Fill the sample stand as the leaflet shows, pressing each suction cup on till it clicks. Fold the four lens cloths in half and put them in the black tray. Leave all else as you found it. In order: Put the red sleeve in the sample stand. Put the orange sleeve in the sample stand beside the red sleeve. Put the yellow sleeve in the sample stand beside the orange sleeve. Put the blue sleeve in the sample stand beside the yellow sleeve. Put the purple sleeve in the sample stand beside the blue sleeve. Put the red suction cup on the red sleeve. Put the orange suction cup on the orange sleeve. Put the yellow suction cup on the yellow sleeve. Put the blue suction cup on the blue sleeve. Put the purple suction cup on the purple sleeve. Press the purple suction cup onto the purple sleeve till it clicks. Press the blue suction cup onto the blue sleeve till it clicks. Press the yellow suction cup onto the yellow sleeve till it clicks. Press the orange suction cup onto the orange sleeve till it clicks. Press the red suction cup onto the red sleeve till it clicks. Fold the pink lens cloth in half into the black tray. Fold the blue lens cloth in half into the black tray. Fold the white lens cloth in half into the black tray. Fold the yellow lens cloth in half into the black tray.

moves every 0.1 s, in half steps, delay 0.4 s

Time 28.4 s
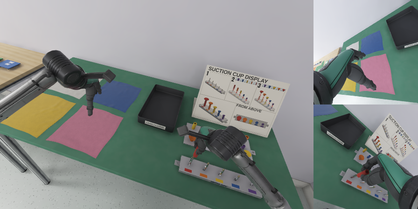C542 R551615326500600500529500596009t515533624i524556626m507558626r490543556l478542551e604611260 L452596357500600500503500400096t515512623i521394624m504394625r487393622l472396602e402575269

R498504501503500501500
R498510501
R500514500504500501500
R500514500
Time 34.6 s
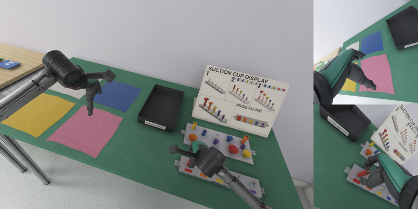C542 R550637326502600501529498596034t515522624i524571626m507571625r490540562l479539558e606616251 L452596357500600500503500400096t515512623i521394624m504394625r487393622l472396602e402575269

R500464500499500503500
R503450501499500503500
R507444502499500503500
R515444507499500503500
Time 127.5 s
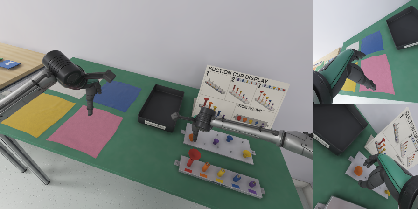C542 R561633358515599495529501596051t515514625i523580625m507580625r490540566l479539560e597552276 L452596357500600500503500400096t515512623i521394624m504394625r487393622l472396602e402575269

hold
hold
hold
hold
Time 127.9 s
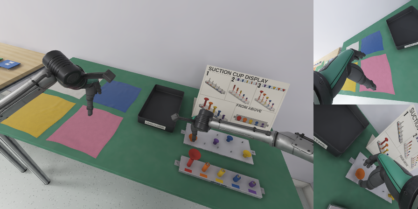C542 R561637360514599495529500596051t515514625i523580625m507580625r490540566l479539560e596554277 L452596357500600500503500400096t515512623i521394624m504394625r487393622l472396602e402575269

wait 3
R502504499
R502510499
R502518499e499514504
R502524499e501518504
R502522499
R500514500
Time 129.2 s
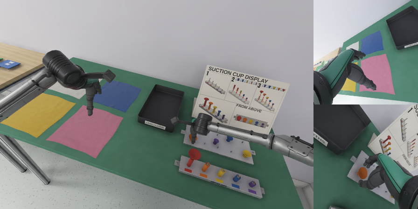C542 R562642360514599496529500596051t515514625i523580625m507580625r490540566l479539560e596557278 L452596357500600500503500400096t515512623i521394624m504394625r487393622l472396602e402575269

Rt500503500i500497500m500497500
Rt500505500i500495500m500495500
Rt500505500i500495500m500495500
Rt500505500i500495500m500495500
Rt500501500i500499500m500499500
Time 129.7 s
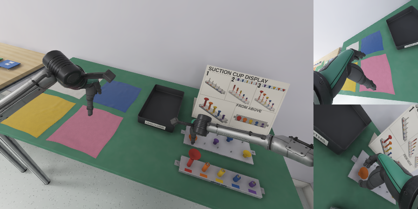C542 R562643360514599496529500596051t515514625i523579625m507579625r490540566l479539560e596557278 L452596357500600500503500400096t515512623i521394624m504394625r487393622l472396602e402575269

Rt500505499i500497499m500497499r500501498l500500499
Rt500508498i500496499m500496499r500500497l500500497
Rt500507499r500500497l501500497
Rr500500497
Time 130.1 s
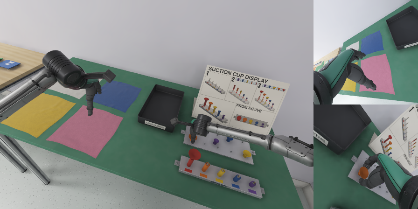C542 R561643360514599496529500596039t515519625i523573625m507573625r490540566l479539560e596557278 L452596357500600500503500400096t515512623i521394624m504394625r487393622l472396602e402575269

Ri500496500r500500497l501501498
Rr500500497l500500498
Rm499497499r500500497l500500498
R499496498r500501498l500500498
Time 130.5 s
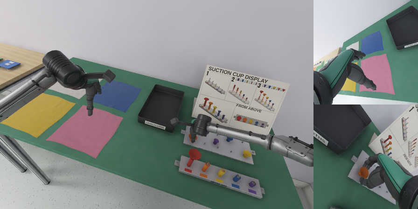C542 R562643360514599496529500596035t515522624i523572625m507572625r490540563l479539557e596557278 L452596357500600500503500400096t515512623i521394624m504394625r487393622l472396602e402575269

R499490498t500503500i500498500m500498500l500501499
R500482500t500502500i500499500r500501500l500501500
R500476500m500500501r500501502l500500501
R500468500t501501500r500500502l500500502
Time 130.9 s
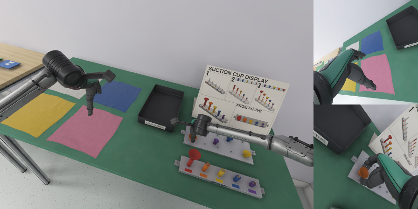C542 R562643360514599496529500596034t515522624i524571625m506571625r490540560l479539554e596557278 L452596357500600500503500400096t515512623i521394624m504394625r487393622l472396602e402575269

R501460497r500500503l500499502
R505456490l500499502
R511456477t500501500i500499500
R518460462r499499502l501500501
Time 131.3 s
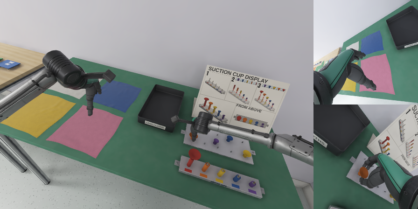C542 R562639360514599496529500596034t515522624i524571626m506571625r490541560l479540554e596556277 L452596357500600500503500400096t515512623i521394624m504394625r487393622l472396602e402575269

R525464451499500498500l501500501
R529466443t500501500
R526468442l500500501
R519474438
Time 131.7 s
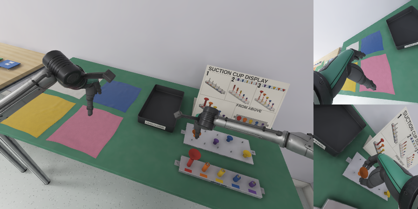C542 R563630357514599496529500596035t516521625i524571626m506571626r490541563l478539557e599552274 L452596357500600500503500400096t515512623i521394624m504394625r487393622l472396602e402575269

R511482435499502498500
R503488429
R496494429497500499500e529506467
R494498434497500499500e524510472
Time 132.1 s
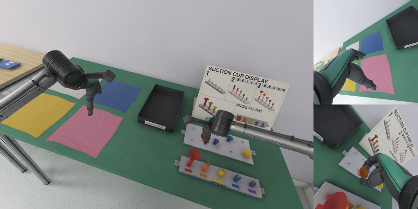C542 R568623346515599496529499596035t516521625i524571626m506571626r490540564l479539558e608548265 L452596357500600500503500400096t515512623i521394624m504394625r487393622l472396602e402575269

R493500443
R493506456
R492508467
R492508477
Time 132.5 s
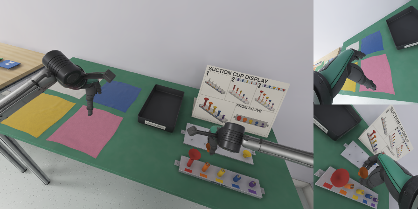C542 R568621332515599496529499596036t516521625i524571626m506571626r490540564l478539558e615548257 L452596357500600500503500400096t515512623i521394624m504394625r487393622l472396602e402575269

R495504485
hold
hold
R500500500i499500500
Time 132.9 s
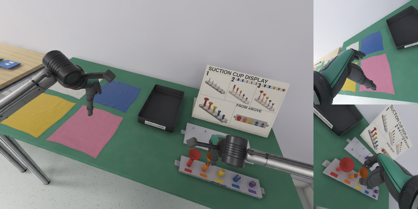C542 R567623323516599496530500596036t516521625i524571626m506571626r490540564l478539558e618549253 L452596357500600500503500400096t515512623i521394624m504394625r487393622l472396602e402575269

hold
hold
hold
hold
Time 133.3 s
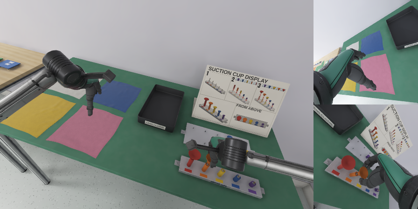C542 R566623322516599495530500595036t515520625i524571626m506571626r490540564l478539558e619549253 L452596357500600500503500400096t515512623i521394624m504394625r487393622l472396602e402575269

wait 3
R500502500
R500504500501500497500
R502506499503500497500
R502508499504500499500
R502508499504500499500
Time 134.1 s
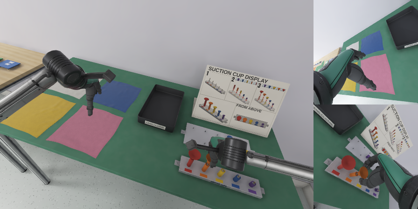C542 R566623322516599495530500596036t515520625i523572626m506571626r490540564l478539558e619549253 L452596357500600500503500400096t515512623i521394624m504394625r487393622l472396602e402575269

R500506500
R500506500
R500506500
R500506500
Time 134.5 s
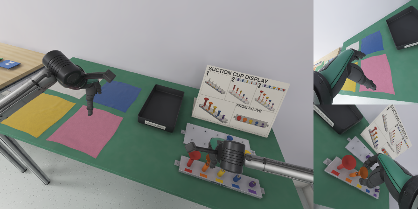C542 R567625322517598497530498596036t516520625i523572626m506571626r490540564l478539558e618549253 L452596357500600500503500400096t515512623i521394624m504394625r487393622l472396602e402575269

hold
R499502498
hold
hold
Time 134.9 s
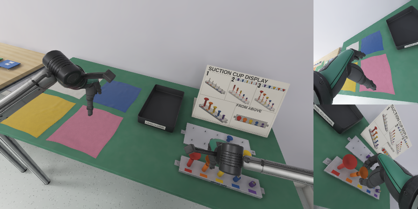C542 R567626322518598498529497596036t515520625i523572626m506571626r490540564l478539558e618550254 L452596357500600500503500400096t515512623i521394624m504394625r487393622l472396602e402575269

R500500500
Rr500500501
hold
hold
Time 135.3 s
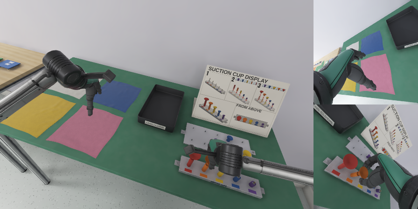C542 R567627322518598498530497595037t516520625i523572626m506571626r490540564l478539558e618550254 L452596357500600500503500400096t515512623i521394624m504394625r487393622l472396602e402575269

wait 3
R502502499
hold
R499504498
hold
R500502500
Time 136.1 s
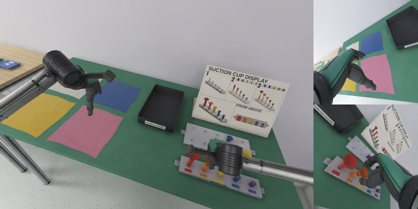C542 R567627322518598498530497595037t515520625i523572626m506571626r490540565l478539558e618550254 L452596357500600500503500400096t515512623i521394624m504394625r487393622l472396602e402575269

R500500500
hold
Rt499501500
hold
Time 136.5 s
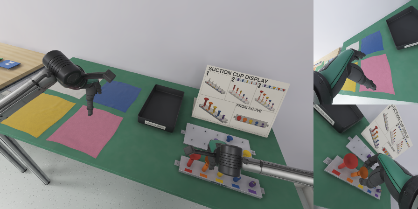C542 R567627322518598498530497595037t516520625i523572626m506572626r490540565l478539558e618550254 L452596357500600500503500400096t515512623i521394624m504394625r487393622l472396602e402575269

hold
Rt500501500
Rt501500500i500501500m500499500
Rt501499500m500501500
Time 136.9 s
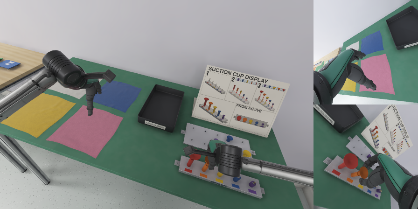C542 R567628322518598498530497595037t515520625i523572626m506572626r490540565l478539558e618550254 L452596357500600500503500400096t515512623i521394624m504394625r487393622l472396602e402575269

Rt500498500i500502500m500502500
Rt500497500i500503500m500503500
Rt500496500i500505500m500505500
Rt500496500i500505500m500506500l500500501
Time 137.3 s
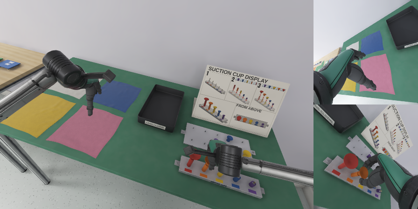C542 R567628322518598498530497595037t515520625i523573626m506572626r490540565l478539558e618550254 L452596357500600500503500400096t515512623i521394624m504394625r487393622l472396602e402575269

Rr500500501
hold
hold
hold
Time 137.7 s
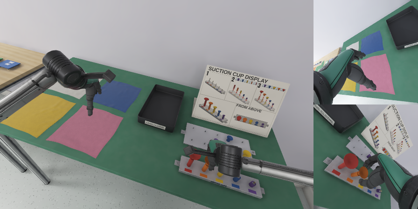C542 R567627322518598498530497595044t515517625i523576626m506575626r490540565l478539558e618550254 L452596357500600500503500400096t515512623i521394624m504394625r487393622l472396602e402575269

hold
R500494500
R500488500
R503480501
R509474501t500502499i500497499m500498499
R531474510501500502500t500506499m500497499r500500499l501500500
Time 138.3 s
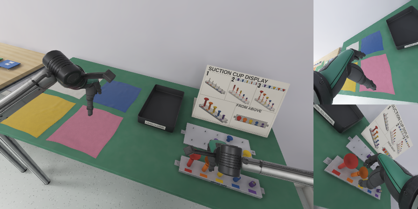C542 R567627322518598498530497595050t515514625i523579626m506579626r490540566l478539559e618550254 L452596357500600500503500400096t515512623i521394624m504394625r487393622l472396602e402575269

R553478519t500502500m500498500r501500500
R575490527499500504500t500503500i500499500m500499500
R587502531t500499500i500500501
R592512533499500504500e528542458
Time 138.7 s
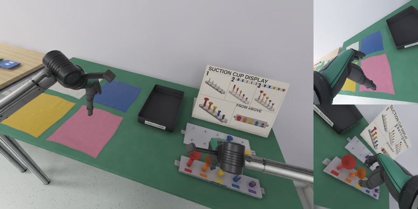C542 R567624322518598498530497595049t515515625i523578626m506579626r490540566l478539559e619549253 L452596357500600500503500400096t515512623i521394624m504394625r487393622l472396602e402575269

R590520532r499500500e523540464
R590526532501500502500
R590526534501500502500
R590526534
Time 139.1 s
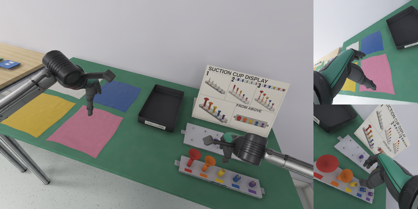C542 R581622327515599497529498596043t515518624i523576625m506577625r491540566l479539559e625554244 L452596357500600500503500400096t515512623i521394624m504394625r487393622l472396602e402575269

R590526532501500502500
R583526530501500502500
R573528525501500502500
R553528519
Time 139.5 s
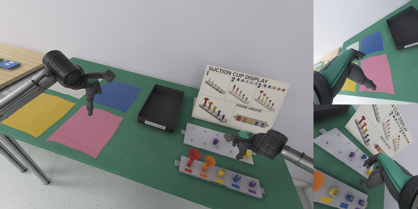C542 R600627334513599497529499596044t515517624i523577626m506577625r490540566l479539559e628561238 L452596357500600500503500400096t515512623i521394624m504394625r487393622l472396602e402575269

R534528513
R517522507
R510514503
hold
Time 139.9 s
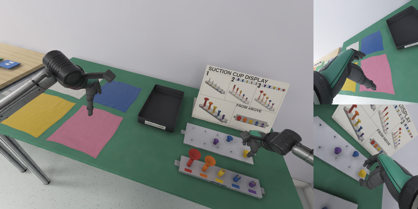C542 R618632340511599496529500596044t515517624i523577626m506577625r490540566l479539559e628562239 L452596357500600500503500400096t515512623i521394624m504394625r487393622l472396602e402575269

R500502500
hold
hold
hold
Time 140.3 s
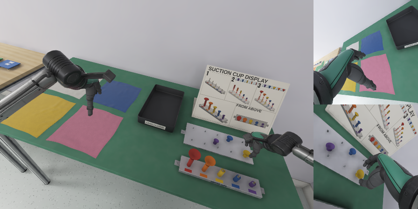C542 R623637342511599497529500596044t515517624i523577626m506577625r490540566l479539559e628562240 L452596357500600500503500400096t515512623i521394624m504394625r487393622l472396602e402575269

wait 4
R499504498
R499510498
R499518496498500501500
R499522498
R499522498
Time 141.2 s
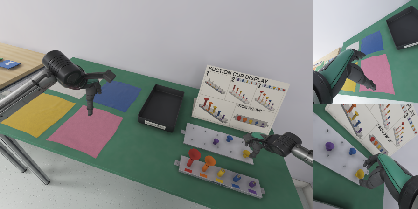C542 R623637342512599497529499596044t515517624i523577626m506577625r490540566l479539559e628562240 L452596357500600500503500400096t515512623i521394624m504394625r487393622l472396602e402575269

R499514498
R502506499
hold
hold
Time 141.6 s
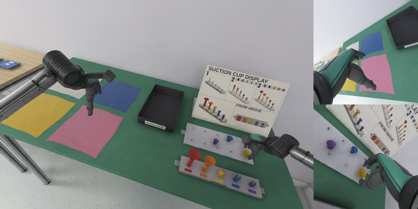C542 R623641341511599496529500596044t515517624i523577626m506577625r490540566l479539559e627563241 L452596357500600500503500400096t515512623i521394624m504394625r487393622l472396602e402575269

hold
Rt500505500i500494499m500495500
hold
Ri500494500m500495500
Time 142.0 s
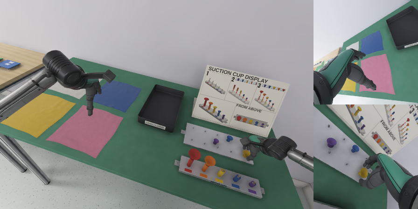C542 R623643341511599496529500596044t515517624i523577626m506577625r490540566l479539559e627563242 L452596357500600500503500400096t515512623i521394624m504394625r487393622l472396602e402575269

Rt500504500m500496500
Rt500502500i500499500m500499500
Rt500507499i500497499m500497499r500500497l500500498
hold
Rt500507499i500496499m500497499r500500497l501500497
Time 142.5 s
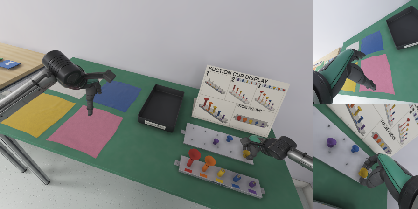C542 R623643341511599496529500596034t515522624i523570625m506571625r490540566l479539559e627563242 L452596357500600500503500400096t515512623i521394624m504394625r487393622l472396602e402575269

Rr500500497
Rm500497500l501501498
Rt501506499r500500497l500500498
R499498498i499496500m500497500l500500498
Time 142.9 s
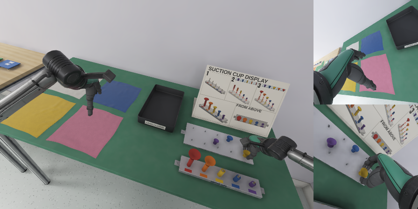C542 R623643341511599496529500596030t515524624i524569625m506570625r490540563l479539557e627563242 L452596357500600500503500400096t515512623i521394624m504394625r487393622l472396602e402575269

R499494498
R500486500t501505499r500501499l500501499
R500478500t501504499i500498499m500498499
R500470500t501502500i500499500m500499500r500502500l500501500
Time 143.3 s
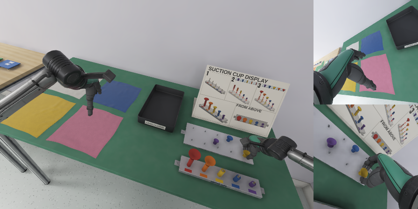C542 R623643341511599496529500596029t515525624i524569625m506569625r490540560l479540555e627563242 L452596357500600500503500400096t515512623i521394624m504394625r487393622l472396602e402575269

R500464500t500502500r500501502l501500502
R493460498t500501500
R483460493i500499500r500500503l500499502
R466462489m500500499l500499502e506506487
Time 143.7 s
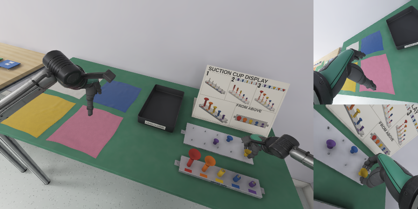C542 R623640341511599496529500596029t515525624i523568625m506568625r490540559l478540553e628563241 L452596357500600500503500400096t515512623i521394624m504394625r487393622l472396602e402575269

R450470484r500499502
R440476479t500501500l500500502
R435478478499500498500r500500501
R434478476r500500501
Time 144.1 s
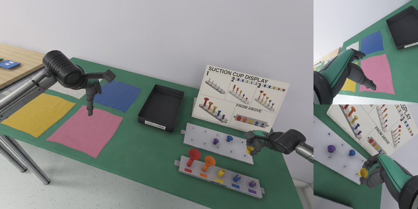C542 R620632340511599496529500596030t515524624i523569626m506568626r490541562l479540556e628562239 L452596357500600500503500400096t515512623i521394624m504394625r487393622l472396602e402575269

R434482475
R436486468i500500499r500500501
R438492462
R439494460
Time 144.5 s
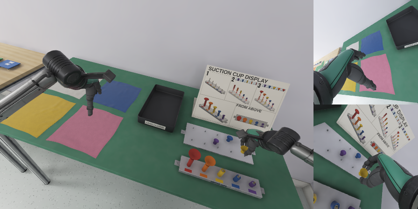C542 R608627336512599497529500596030t515523625i524569626m506569625r490541564l478540558e629562237 L452596357500600500503500400096t515512623i521394624m504394625r487393622l472396602e402575269

R441496459499500498500t500503499i500499500
R446496460t500505499i500497500m500498500r500500499l501500499
R453500462t500506499m500497500r500500497l501500498
R467504465t501507499i499496500
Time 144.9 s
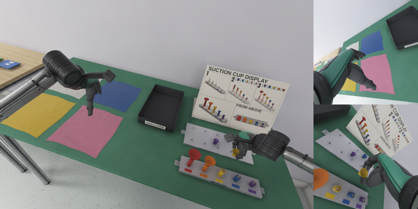C542 R595624330512599497529500596031t515523625i524569625m506569625r490541564l478540558e629561237 L452596357500600500503500400096t515512623i521394624m504394625r487393622l472396602e402575269

R480508469t501506499m500497499r500500497l500500498
R489508474t501504499i500498499m500498499r500501498l500501498
R493506481t500503499i500498499
R497502491t500502500m500499500l501500500
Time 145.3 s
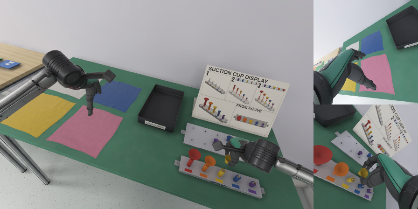C542 R584624322513599497529499596029t515524624i524569625m506568625r490540563l479540557e628560238 L452596357500600500503500400096t515512623i521394624m504394625r487393622l472396602e402575269

R499500496i500499500r500500501l500499501
Rt500505500i500498500
R500500500t500505499
Rt500504499l500500501
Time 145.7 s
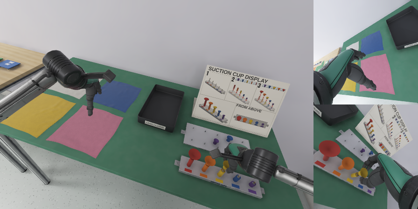C542 R582625317513599496529500596030t515524624i524569625m506568625r490541560l479541554e629561236 L452596357500600500503500400096t515512623i521394624m504394625r487393622l472396602e402575269

Rt500503499r500500501
Ri499499499
Rt500502500r500500502l501500501
Ri500499500
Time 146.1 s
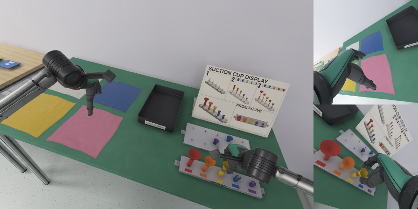C542 R582626317513599496529500596030t515523625i524569626m506569626r490541561l478540555e629561236 L452596357500600500503500400096t515512623i521394624m504394625r487393622l472396602e402575269

Rt501505499i500498500m500498499
Rt501506499i500497500m500497499r499500499l500500499
Rt501505499m500498499
Rt500504499
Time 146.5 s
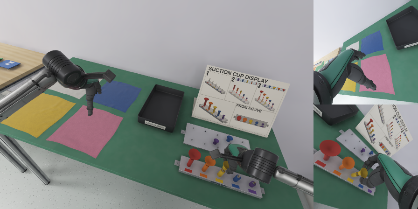C542 R582626317513599496529500596031t515523625i523569625m506569626r491541563l479540557e629561236 L452596357500600500503500400096t515512623i521394624m504394625r487393622l472396602e402575269

Rt500503500i500498500
R500502500497500499500m500499500l500500501
R500504500495500498500r500500501
R501506502493500498500i499499499
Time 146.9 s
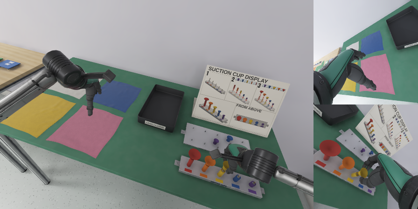C542 R582626317513599496529500596031t516523624i524569626m506569625r490541562l479540556e629561236 L452596357500600500503500400096t515512623i521394624m504394625r487393622l472396602e402575269

R501508502495500498500t500503499
R501508502495500498500r500500501l501500501
R502506499i500499500
R500504500t500504499i500498500m500498499
